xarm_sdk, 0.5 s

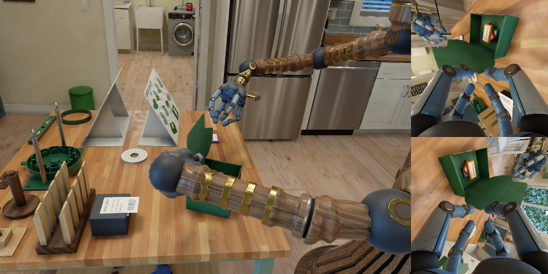R 720 -183 221, 34 74 -57, 82 7 58, 40, tips 0 -30 179, 29 0 178, 0 30 179, -30 0 179. L 794 230 221, 5 -82 -57, -73 36 -58, 40, tips 0 30 179, 30 0 179, 0 -30 179, -29 0 179. Base. Camera 655 959 748, 9 -87 -48, -99 -13 5
right.set_servo_cartesian([720.2, -183.0, 221.1, 134.9, -35.7, 125.1])
right.set_gripper_position(174)
right.move_thumb(0.0, -29.8, 178.7)
right.move_index(29.5, 0.1, 178.5)
right.move_middle(0.0, 29.9, 179.0)
right.move_ring(-29.6, 0.1, 178.8)
left.set_servo_cartesian([793.6, 229.9, 221.5, -134.7, -35.3, -146.4])
left.set_gripper_position(173)
left.move_thumb(0.0, 29.6, 178.6)
left.move_index(29.6, -0.3, 178.7)
left.move_middle(-0.1, -29.8, 178.8)
left.move_ring(-29.4, 0.0, 178.5)
base.move(0.0, 0.0, 0.0)

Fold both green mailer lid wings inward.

right.set_servo_cartesian([727.0, -165.1, 208.3, 134.9, -35.6, 125.1])
right.set_gripper_position(175)
right.move_thumb(0.0, -30.0, 178.6)
right.move_index(29.6, 0.1, 178.7)
right.move_middle(0.0, 30.0, 178.5)
right.move_ring(-30.0, 0.1, 179.0)
left.set_servo_cartesian([794.1, 211.3, 209.1, -134.7, -35.3, -146.4])
left.set_gripper_position(172)
left.move_thumb(0.0, 30.0, 178.9)
left.move_index(29.6, -0.3, 178.8)
left.move_middle(-0.1, -29.2, 178.9)
left.move_ring(-29.8, 0.0, 178.7)
